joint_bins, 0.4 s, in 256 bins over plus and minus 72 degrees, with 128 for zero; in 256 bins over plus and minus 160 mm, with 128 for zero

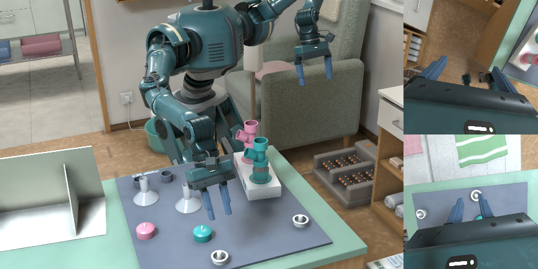R joints 84 47 -75 34 -102 67 6, 645 -556 932, 40 -12 -91, -32 -95 -2, 34. L joints 137 34 -127 120 -75 58 58, 428 119 1020, 29 -9 -95, -27 -96 1, 104. Torso joints 360. Base. Camera 1396 -1237 1673, -68 58 -46, 67 74 -6

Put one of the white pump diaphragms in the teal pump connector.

115 123 125 123 122 111 149 78 128 128 128 128 128 128 128 241 128 128 128 128
